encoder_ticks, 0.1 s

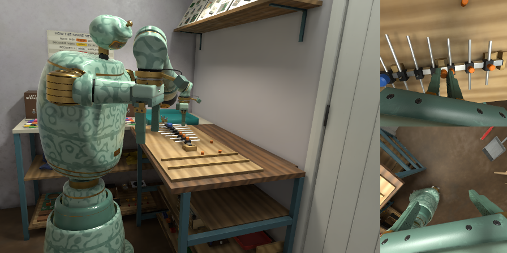R joints 97 -24 60 114 8 163 16, 411 -390 271, 0 0 -100, 0 -100 0, 110. L joints 119 93 -111 125 120 -105 75, 368 425 119, 1 0 -100, 16 -99 0, 15. Torso joints 251. Base. Camera 597 -1003 440, -13 97 -23, 99 14 6
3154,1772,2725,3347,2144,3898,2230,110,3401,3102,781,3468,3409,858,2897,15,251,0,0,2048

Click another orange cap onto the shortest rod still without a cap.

3153,1772,2725,3347,2145,3898,2231,110,3386,3155,783,3488,3394,850,2927,0,251,0,0,2048
